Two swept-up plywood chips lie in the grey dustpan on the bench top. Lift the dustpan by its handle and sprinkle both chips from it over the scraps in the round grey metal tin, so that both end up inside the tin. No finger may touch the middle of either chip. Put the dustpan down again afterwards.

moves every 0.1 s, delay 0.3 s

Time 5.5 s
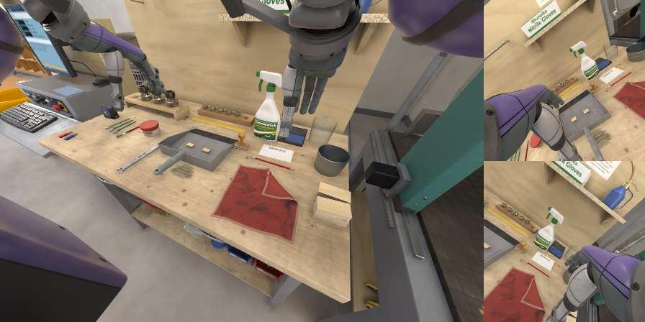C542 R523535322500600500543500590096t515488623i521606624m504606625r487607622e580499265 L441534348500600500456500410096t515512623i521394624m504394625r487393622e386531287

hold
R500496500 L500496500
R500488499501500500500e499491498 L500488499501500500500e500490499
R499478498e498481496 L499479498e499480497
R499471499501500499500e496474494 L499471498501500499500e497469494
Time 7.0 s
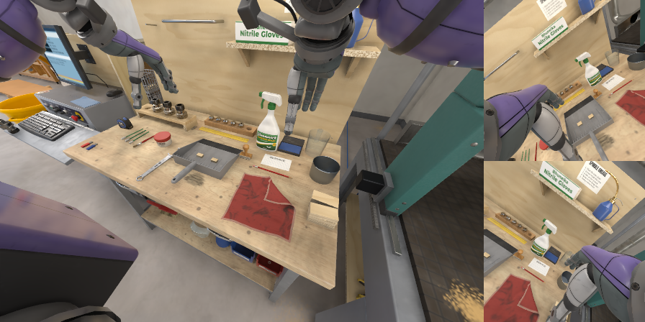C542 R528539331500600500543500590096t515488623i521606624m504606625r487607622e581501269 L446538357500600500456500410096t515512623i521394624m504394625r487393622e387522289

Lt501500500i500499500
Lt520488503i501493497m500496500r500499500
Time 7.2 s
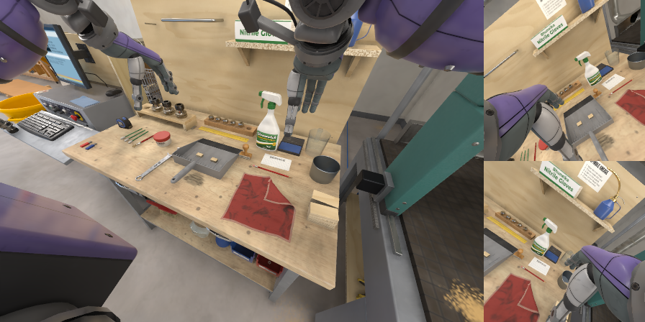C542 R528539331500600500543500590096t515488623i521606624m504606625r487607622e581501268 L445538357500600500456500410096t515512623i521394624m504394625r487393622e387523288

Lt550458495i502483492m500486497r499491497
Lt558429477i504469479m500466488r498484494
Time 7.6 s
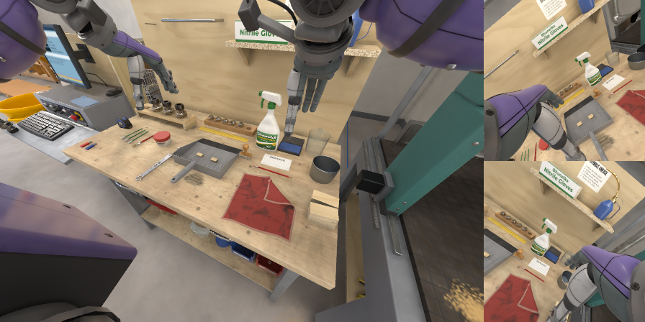C542 R528539331500600500543500590096t515488623i521606624m504606625r487607622e581501269 L445538357500600500456500410096t528506625i522392623m504391625r487392621e387523288

Lt477454473i502491491m500486488r498486489
Lt483481489i501497497r499495495
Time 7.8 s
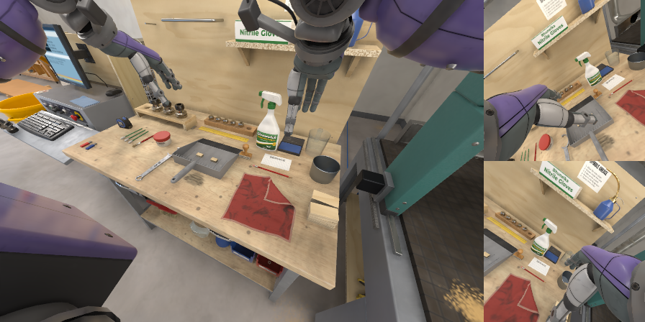C542 R528539331500600500543500590096t515488623i521606624m504606625r487607622e581501269 L445538357500600500456500410074t575459611i524372612m504368619r486380617e387523288

Lt494495497i500506504m501503502r499499499
Lt500501501i498529511m501523514r501511507
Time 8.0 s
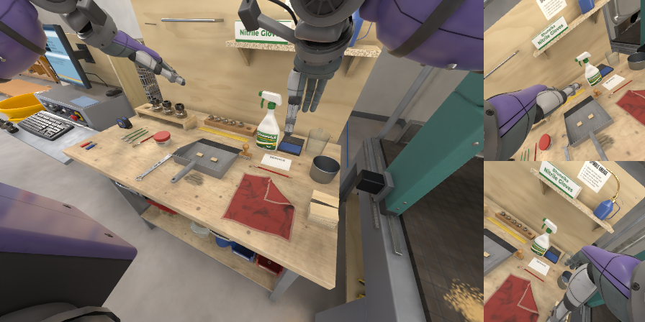C542 R528539331500600500543500590096t515488623i521606624m504606625r487607622e581501269 L445538357500600500456500410036t570408581i525363604m504352608r484363606e387523288

Lt502503503i498547505m501548514r502534513
Lt506506504i498545495m500556502r503550505
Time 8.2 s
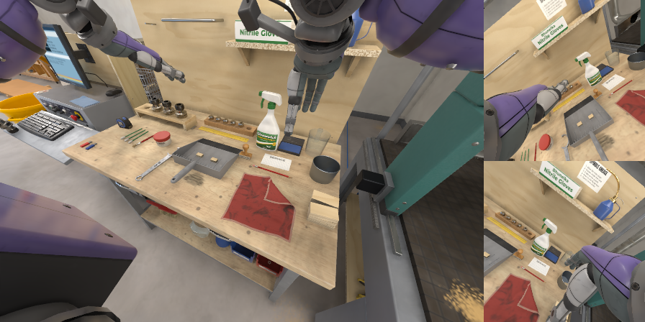C542 R528539331500600500543500590096t515488623i521606624m504606625r487607622e581501269 L445538357500600500456500410028t559399576i526362604m504348604r483360603e387523288

Lm500538495r502543496
Lt504503500m500516495r502526491
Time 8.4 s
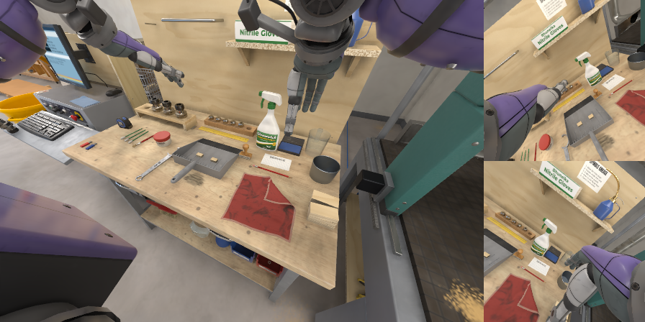C542 R528538331500600500543500590096t515488623i521606624m504606625r487607622e581501269 L445538357500600500456500410010t559399576i524383616m505364615r484368608e387523288

Lt501501500i500504497m500507497
Lm500504497
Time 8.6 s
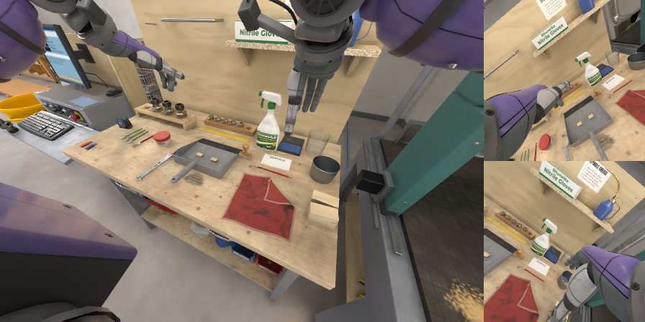C542 R528538331500600500543500590096t515488623i521606624m504606625r487607622e581501269 L445538357500600500456500410000t562402579i523414609m505405616r486405614e387523288

Lr500501499
Le500494498
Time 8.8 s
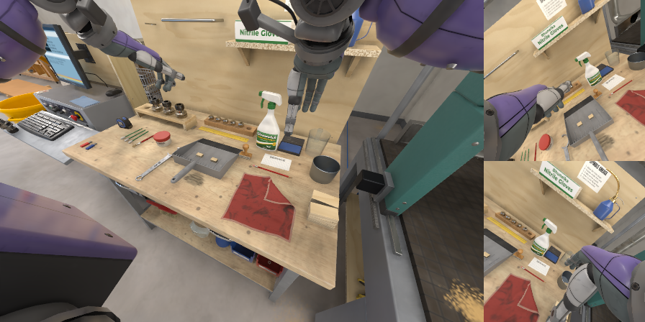C542 R528538331500600500543500590096t515488623i521606624m504606625r487607622e581501269 L445538357500600500456500410000t564404579i523417607m505413614r487420607e387523288

Le499489495
L500499500e498483491
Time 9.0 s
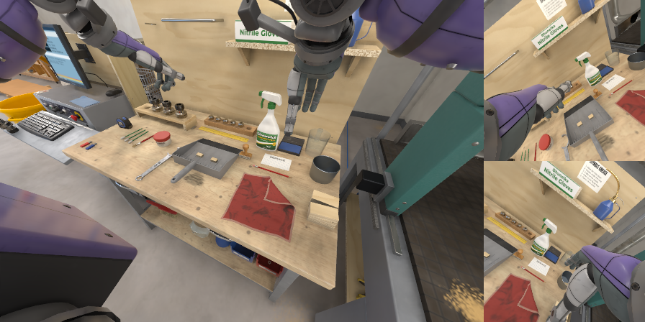C542 R528538331500600500543500590096t515488623i521606624m504606625r487607622e581501269 L445537357500600500456500410000t564404579i523420605m505416611r487421606e387523288

Le499479490
L499501500499501500500e499485492
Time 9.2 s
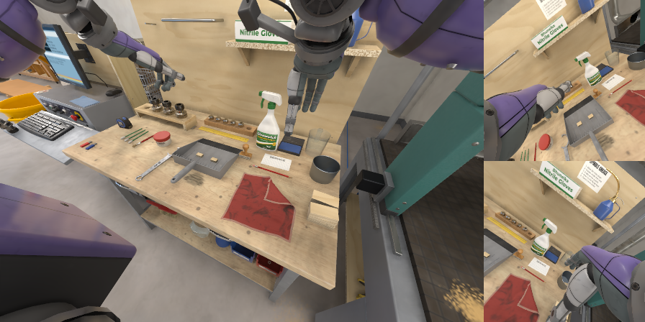C542 R528538331500600500543500590096t515488623i521606624m504606625r487607622e581501269 L445538357500600500456500410000t564404579i523420605m505416611r487422606e387522288

L497505501498502500500e500494497
L495511502496504501500e500504502
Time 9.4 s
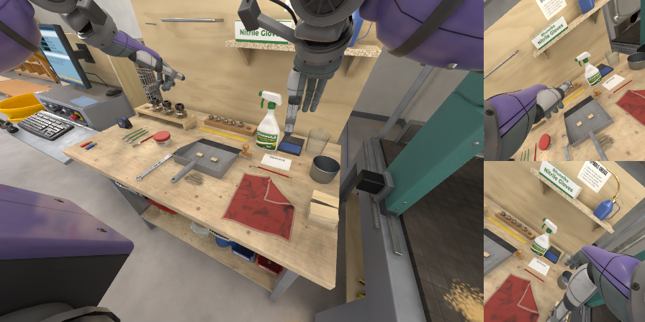C542 R528538331500600500543500590096t515488623i521606624m504606625r487607622e581501269 L445537357500600500456500410000t564404579i523420605m505416611r487422606e387519286

L492516502495508501500e500511505
L489521501493511501500e500521508
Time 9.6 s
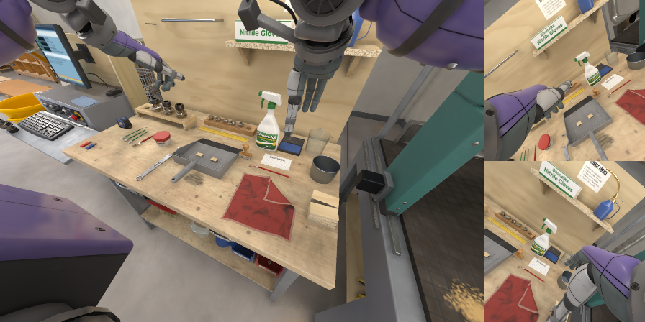C542 R528538331500600500543500590096t515488623i521606624m504606625r487607622e581501269 L445538357500600499455499410000t564404579i523420605m505416611r487422606e386515284

L487525500492514501500e501523509
L487528499491515501500
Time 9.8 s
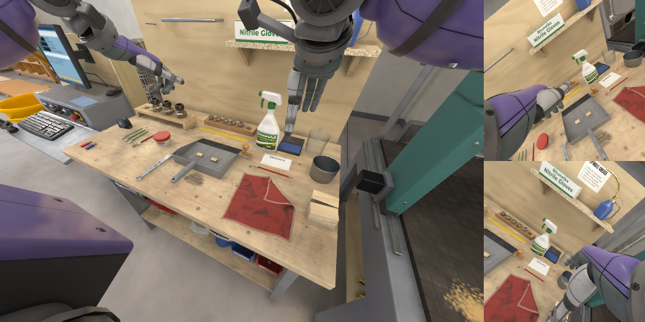C542 R528538331500600500543500590096t515488623i521606624m504606625r487607622e581501269 L444541357499600496452496412000t564404579i523420605m505416611r487422606e387515285

L488528499491516500500
L489527498492517498500
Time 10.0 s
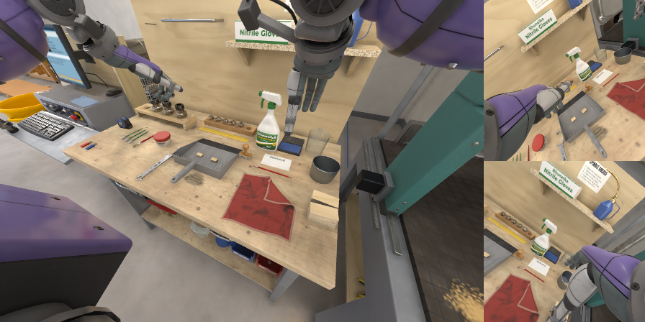C542 R528538331500600500543500590096t515488623i521606624m504606625r487607622e581501269 L441545358498600491445491417000t564404579i523420605m505416611r487422606e387519286

L491528497492518497500
L492527497494517497500
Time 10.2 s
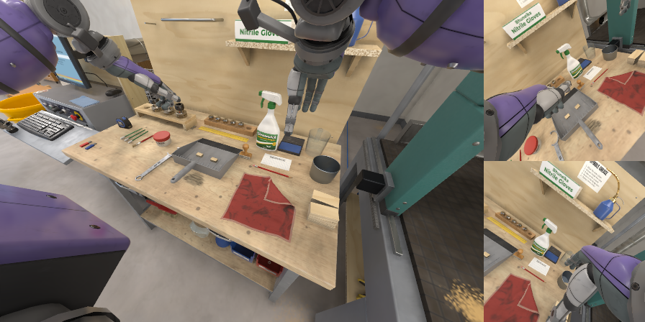C542 R528538330500600500543500590096t515488623i521606624m504606625r487607622e581501268 L439551357496599485436486425000t564404579i523420605m505416611r487422606e387523288

L495528497494518495500e505517508
L495525496495517495500e505516507
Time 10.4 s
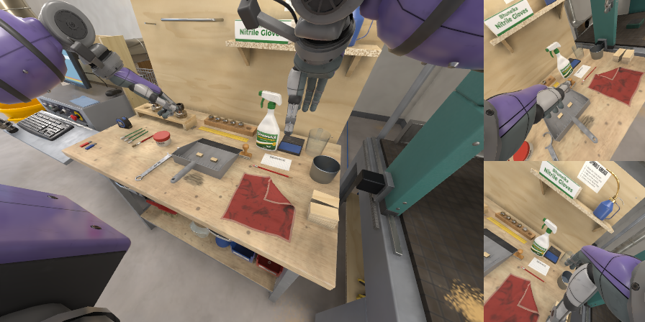C542 R528538330500600500543500590096t515488623i521606624m504606625r487607622e581501268 L436557356496598480427483434000t564404579i523420605m505416611r487422606e387526289

L497523496497517494500e506519508
L498525496497517493500e507521508
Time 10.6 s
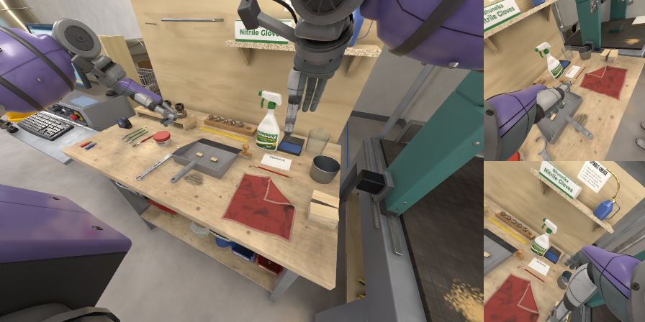C542 R528538330500600500543500590096t515488623i521606624m504606625r487607622e581501268 L435563356495597476418483445000t564404579i523420605m505416611r487422606e388531291

L499522497498517492500e508519509
L501523496498516491500
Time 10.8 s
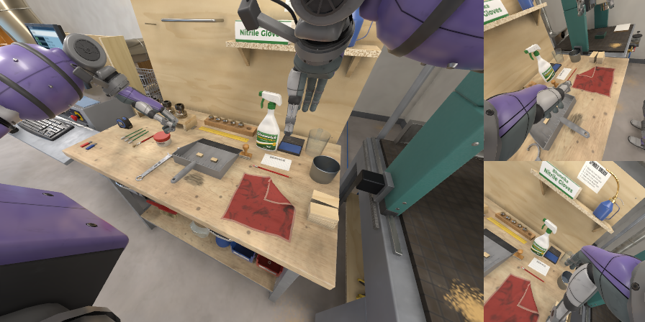C542 R528538331500600500543500590096t515488623i521606624m504606625r487607622e581501269 L434568355497596473411485457000t564404579i523420605m505416611r487422606e389534293

L501522495499516490500
L502522496499516490500
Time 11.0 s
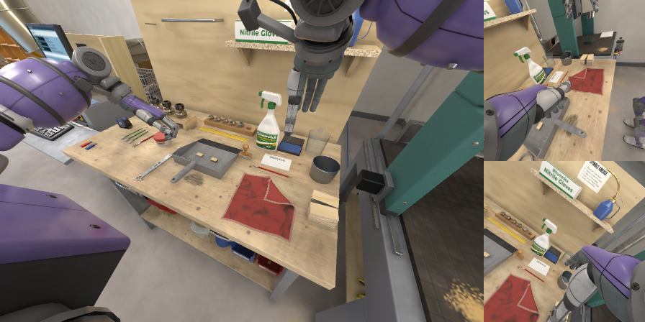C542 R528538331500600500543500590096t515488623i521606624m504606625r487607622e581501269 L434573354499596472406489468000t564404579i523420605m505416611r487422606e391538294

L503520496500515490500
L504521496501515489500
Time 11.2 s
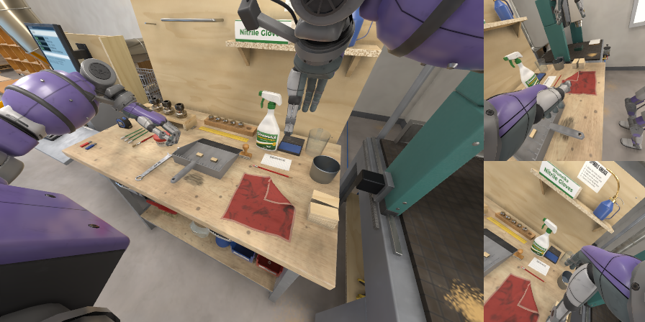C542 R528538331500600500543500590096t515488623i521606624m504606625r487607622e581501269 L434577353502596470402496480000t564404579i523420605m505416611r487422606e392542295

L504519496502514488500
L506519496502514487500
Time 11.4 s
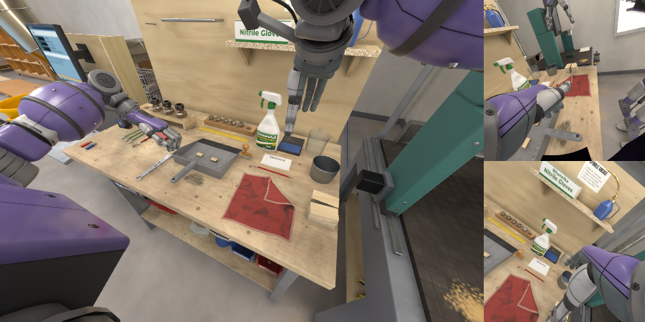C542 R528538331500600500543500590096t515488623i521606624m504606625r487607622e581501269 L435582352506595470400504492000t564404579i523420605m505416611r487422606e394546297

L507519496503513487500
L507520496503513487500
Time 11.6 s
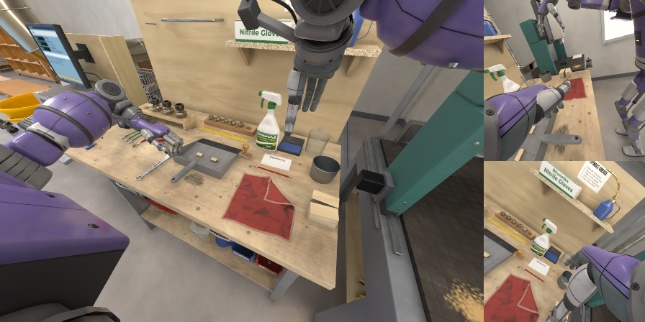C542 R528538331500600500543500590096t515488623i521606624m504606625r487607622e581501268 L436586351511595470401512502000t564404579i523420605m505416611r487422606e396550298

L507521496504512486500
L507522497504511486500
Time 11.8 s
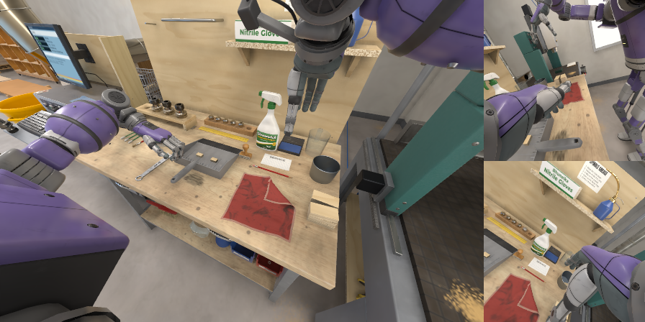C542 R528538331500600500543500590096t515488623i521606624m504606625r487607622e581501269 L437590350517594470403522513000t564404579i523420605m505416611r487422606e399554299

L506525498504508489500e511510505
L505526498503506492500e510506505
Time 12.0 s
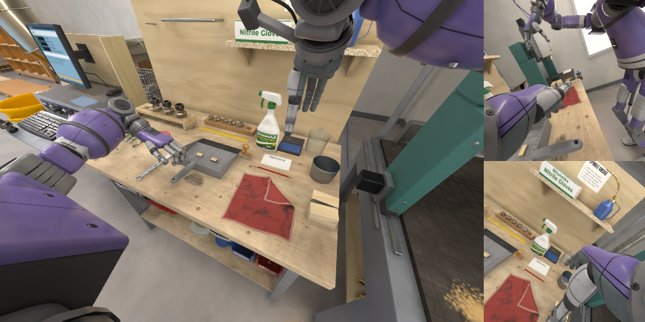C542 R528538331500600500543500590096t515488623i521606624m504606625r487607622e581501269 L439594349524593470408531522000t564404579i523420605m505416611r487422606e401558300

L503525499502504495500e509506505
R500500500 L501520500e508507504
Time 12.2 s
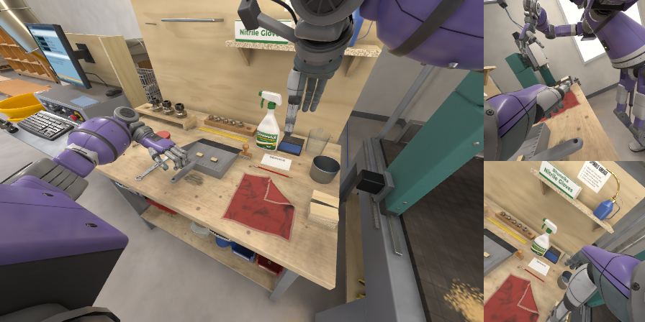C542 R528538331500600500543500590096t515488623i521606624m504606625r487607622e581501269 L441599349531591471413539530000t564404579i523420605m505416611r487422606e405561302

L501515500
L500507500
